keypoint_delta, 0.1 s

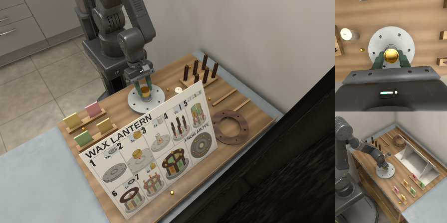R -92 674 569, 17 96 -22, -79 0 -61, 41. Base. Camera 760, 1 83 56, 100 -1 0

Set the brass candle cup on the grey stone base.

R501506499496500497503499502 B500500500
